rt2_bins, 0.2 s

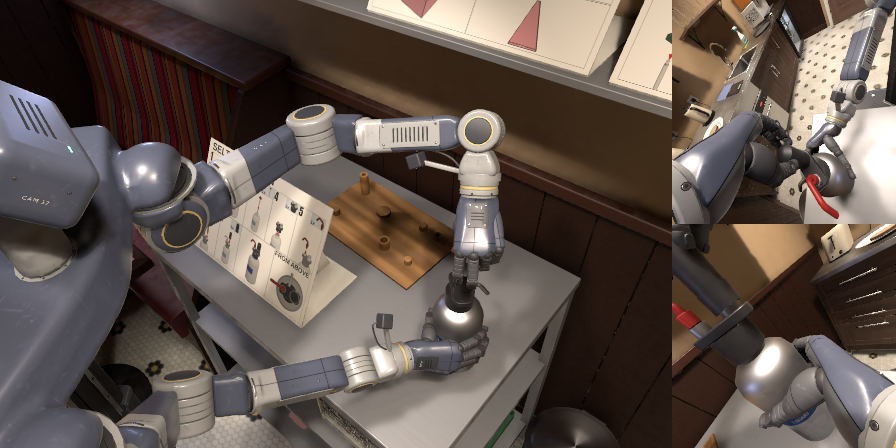R 551 202 973, 51 80 -30, 85 -53 1, 92, tips 17 -11 123, 23 96 125, 5 95 126, -11 95 122, -27 90 109. L 549 185 1162, 0 0 -100, 18 98 0, 22, tips 20 -28 124, 25 -65 125, 4 -65 125, -10 -43 56, -22 -42 51. Base. Camera 401 -404 1902, -7 70 -71, 99 -1 -11

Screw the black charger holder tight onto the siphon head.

0 128 128 131 128 128 128 7 130 117 125 128 135 127 128 134 128 128 132 128 128 131 127 128 128 129 128 128 151 189 132 138 131 129 122 129 127 122 130 128 128 128 128 128 128 128 128 128
